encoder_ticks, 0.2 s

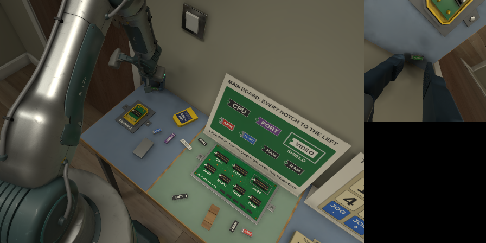R joints -18 55 103 92 9 -93, 611 229 66, 30 26 -92, -37 92 14, 45. Torso joints 266. Camera 62 -248 868, 49 27 -83, 56 -82 7
1843,2678,3223,3097,2148,989,45,266

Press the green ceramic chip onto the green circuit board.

1863,2696,3205,3165,2192,878,45,266
